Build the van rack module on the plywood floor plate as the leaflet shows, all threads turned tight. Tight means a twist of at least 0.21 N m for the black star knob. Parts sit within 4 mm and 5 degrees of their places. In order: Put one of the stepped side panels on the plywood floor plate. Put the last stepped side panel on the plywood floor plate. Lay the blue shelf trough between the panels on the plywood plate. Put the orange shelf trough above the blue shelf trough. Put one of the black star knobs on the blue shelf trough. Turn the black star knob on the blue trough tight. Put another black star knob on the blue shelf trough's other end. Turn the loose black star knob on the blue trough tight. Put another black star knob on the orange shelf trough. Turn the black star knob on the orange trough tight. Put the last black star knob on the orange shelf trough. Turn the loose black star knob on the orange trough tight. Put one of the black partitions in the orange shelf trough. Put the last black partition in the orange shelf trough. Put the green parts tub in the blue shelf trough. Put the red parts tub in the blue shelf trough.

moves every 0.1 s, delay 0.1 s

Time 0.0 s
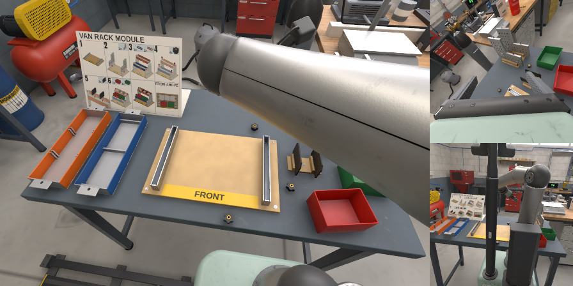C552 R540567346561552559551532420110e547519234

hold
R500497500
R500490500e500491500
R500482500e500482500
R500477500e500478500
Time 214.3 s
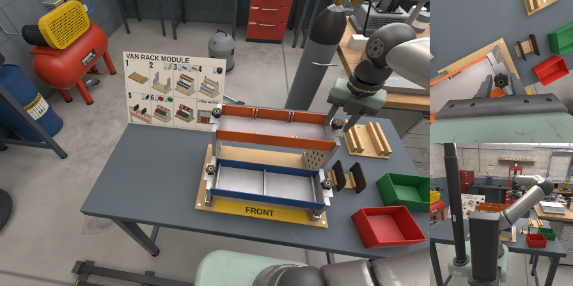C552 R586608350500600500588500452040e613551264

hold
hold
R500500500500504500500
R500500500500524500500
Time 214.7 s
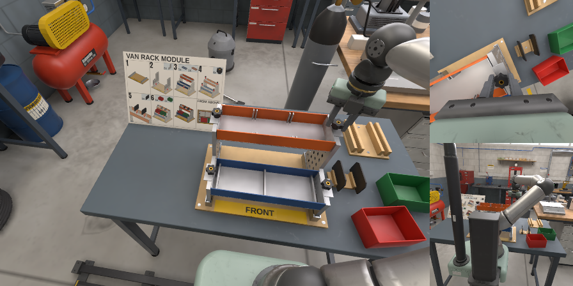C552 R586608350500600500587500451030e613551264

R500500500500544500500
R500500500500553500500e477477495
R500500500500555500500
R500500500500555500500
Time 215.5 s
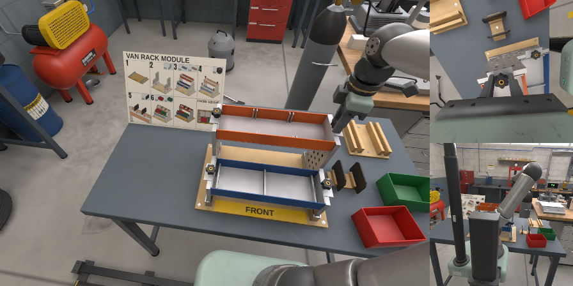C552 R586608350500600500458500409030e592532261

R500500501500555500500
R500500501500555500500e472487505
R500500501500555500500
R500500501500554500500
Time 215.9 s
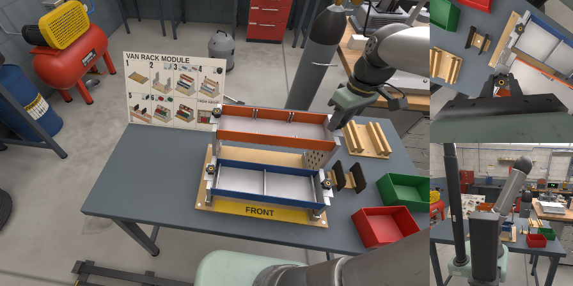C552 R586608350500600500404500470030e578526263

R500500501500554500500e481494505
R501500501500555500500
R501500501500555500500
R501500501500555500500
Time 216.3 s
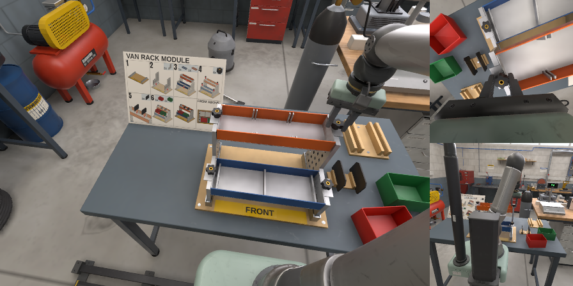C552 R586608350500600500414500551030e569522265

R501500501500555500500e492498503
R501500501500554500500
R501500501500554500500
R501500501500555500500
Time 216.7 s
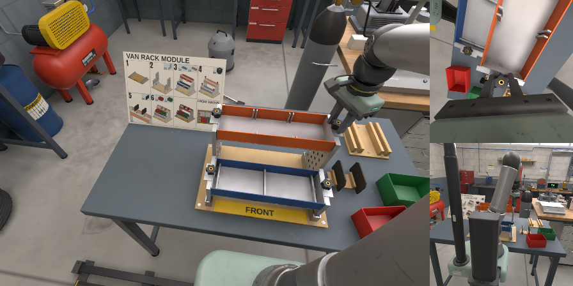C552 R586608350500600500480500598030e564521267

R501500500500555500500
R501500500500555500500e497500501
R501500500500555500500
R501500500500554500500
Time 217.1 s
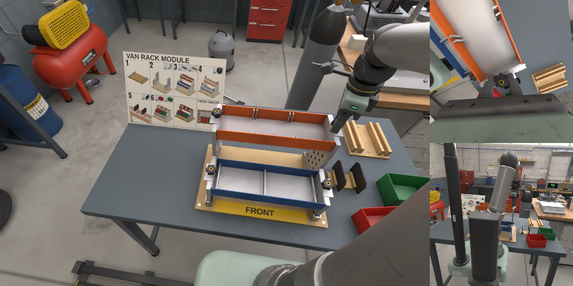C552 R586608350500600500559500580030e561521268

R501500500500551500500
R501500500500532500500
R501500499500511500500
hold
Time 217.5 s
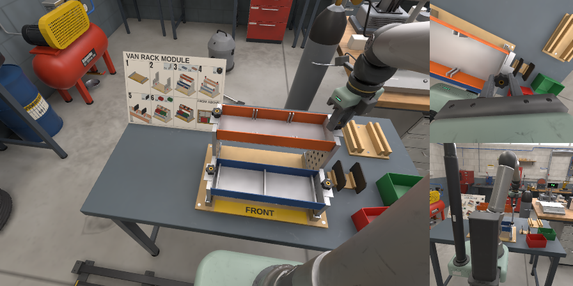C552 R586608350500600500594500533030e559521269

hold
R501500499500499500510
hold
hold
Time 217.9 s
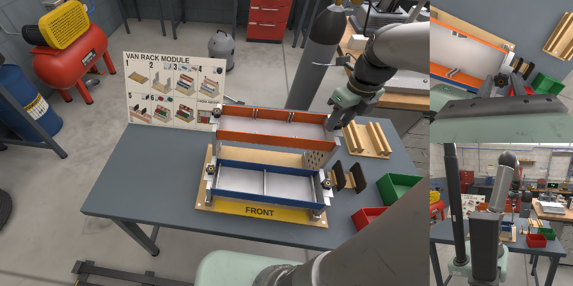C552 R586608350500600500594500533040e559520269

hold
R499501501500487500500
R500500500500465500500
R500500500500451500500e507501498
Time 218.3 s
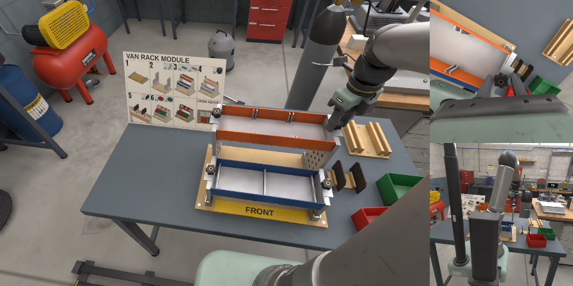C552 R586608350500600500588500547040e559521269

R500500500500446500500
R501500500500445500500
R500500500500445500500
R500500500500445500500e508502497
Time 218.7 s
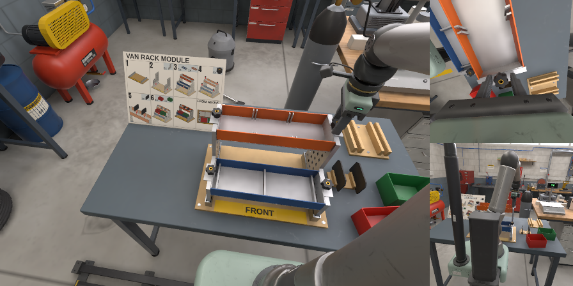C552 R586608350500600500526500597040e562521268

R500501500500445500500
R500500500500445500500
R499500500500445500500e510502497
R500500500500445500500
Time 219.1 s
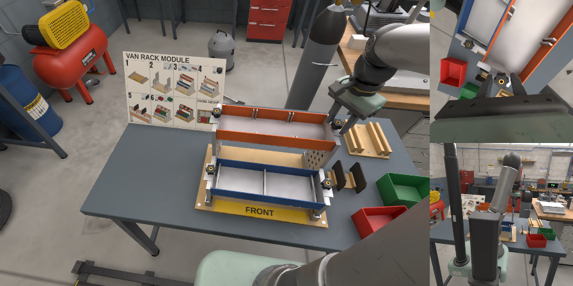C552 R586608350500600500445500584040e565521267

R501500500500445500500
R500500500500445499500e515504496
R500500500500446500500
R500500500500446500500
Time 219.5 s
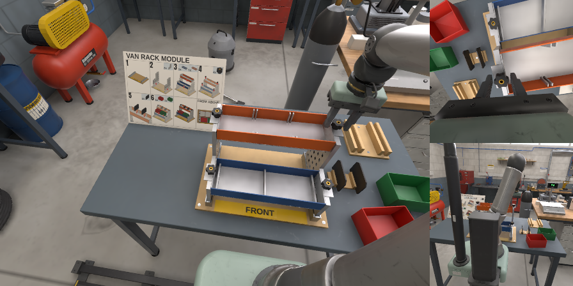C552 R586608350500600500401500516040e570523265

R499500500500445500500e523508495
R499500500500445500500
R501501500500445500500e530513495
R500501500500445500500
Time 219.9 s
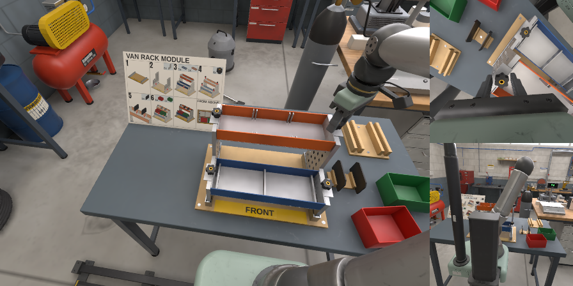C552 R586608350500600500422500437040e580526263

R500500500500446500500
R500500500500446500500e533520499
R500500500500445500500
R501500500500445500500
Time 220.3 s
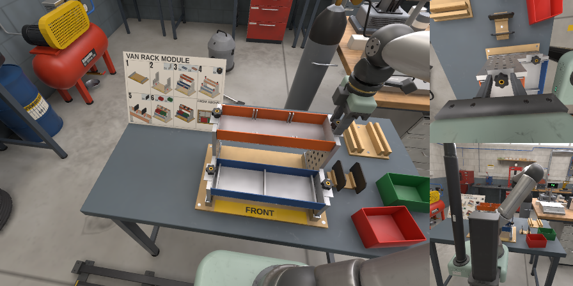C552 R586608350500600500494500400040e594534261

R500500500500446500500
R499501500500446500500e528527504
R500501500500445500500
R500500500500458500500
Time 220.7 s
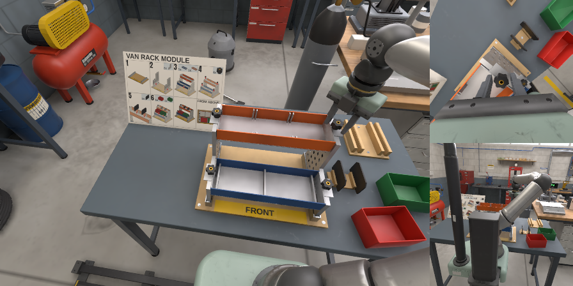C552 R586608350500600500570500429040e607545262

R500500500500480500500
hold
hold
R500500500500500500460
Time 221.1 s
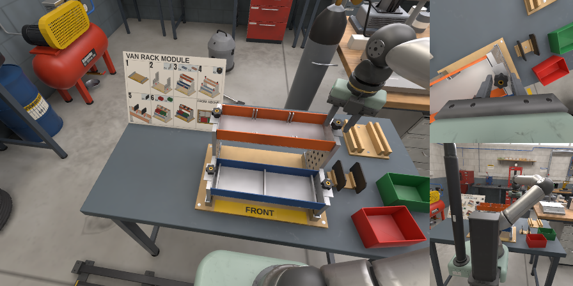C552 R586608350500600500587500451040e612550263

hold
hold
hold
R500500500500513500500
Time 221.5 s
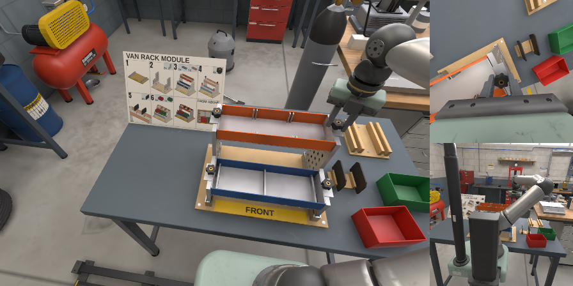C552 R586608350500600500588500452029e612550263

R500500500500535500500
R500500500500550500500e478477495
R500500500500554500500
R500500500500555500500
